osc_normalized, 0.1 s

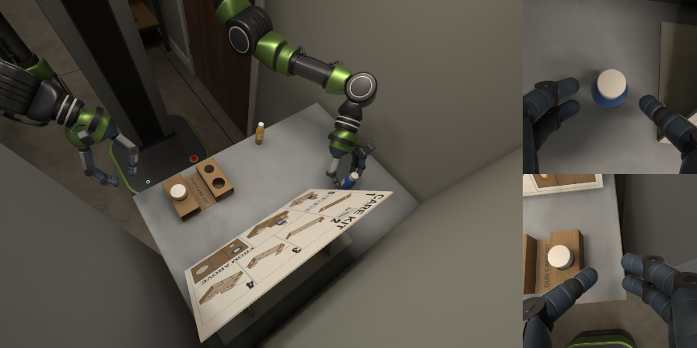R 546 -137 162, 59 0 -81, 0 -100 0, 22, tips 0 -20 146, 12 19 146, -12 19 146. L 821 367 80, 55 1 -84, 2 -100 0, 56, tips 0 37 145, 12 -37 147, -12 -36 147. Base. Camera 922 -67 687, -35 33 -88, 57 82 9

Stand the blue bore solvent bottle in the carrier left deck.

[0.000, 0.000, 0.000, 0.000, 0.000, 0.000, 0.65, 0.000, 0.000, 0.000, 0.000, 0.000, 0.000, 0.000, 0.000, 0.000, 0.015, 0.000, -0.022, 0.000, 0.000, 0.000, 0.24, 0.000, -0.010, 0.000, 0.000, 0.010, 0.000, 0.000, 0.009, 0.000, 0.000, 0.000, 0.000]
